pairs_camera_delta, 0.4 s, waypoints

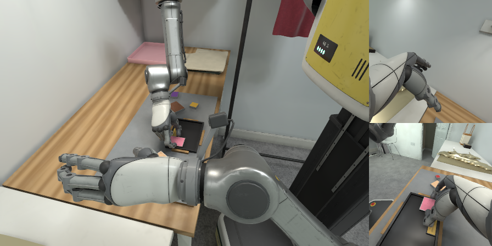R -25 61 726, 42 76 50, -28 63 -72, 21, tips 15 24 123, 17 76 124, 7 47 73, -11 44 65. L -134 56 359, -66 -13 74, 75 -13 65, 104, tips 9 10 133, 25 -112 135, 7 -113 135, -11 -113 131. Base. Camera 555, -1 -75 -66

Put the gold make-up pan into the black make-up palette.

R: position x=+3 y=-21 z=-5 rotation rx=+0.1 ry=+5.1 rz=+4.3 grip=+6 thumb thumb_x=-1 thumb_y=-4 thumb_z=+0 index index_x=-1 index_y=+4 index_z=+0 middle middle_x=+0 middle_y=+0 middle_z=+5 ring ring_x=+0 ring_y=-1 ring_z=+4 | L: position x=+0 y=+0 z=+0 rotation rx=+0.0 ry=+0.0 rz=+0.1
